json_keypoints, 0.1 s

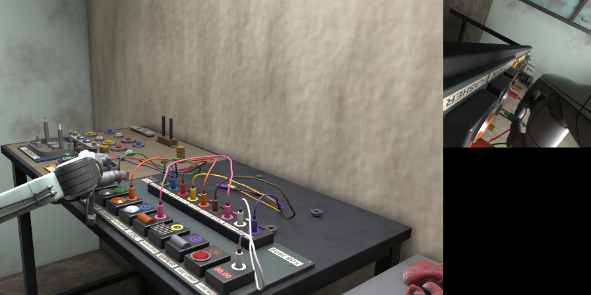R 490 -166 84, 94 -25 -22, 25 97 -5, 0, tips 23 42 129, 25 67 132, 8 54 75, -14 52 66. Base. Camera -471 -829 476, 89 36 -27, 38 -93 2
{"arm": {"points": [377.0, -136.0, 110.1, 487.7, -175.8, 84.5, 492.7, -156.5, 83.6], "thumb": [22.8, 42.2, 129.3], "index": [24.7, 66.9, 131.6], "middle": [8.2, 54.4, 74.9], "ring": [-14.2, 52.1, 66.4]}, "base": [0.0, 0.0, 0.000]}

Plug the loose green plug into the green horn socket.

{"arm": {"points": [376.9, -135.9, 109.9, 487.6, -175.7, 84.4, 492.6, -156.4, 83.5], "thumb": [24.9, 51.0, 125.6], "index": [26.4, 59.0, 126.7], "middle": [8.4, 54.4, 75.1], "ring": [-14.2, 51.5, 66.5]}, "base": [0.1, 0.0, 0.000]}
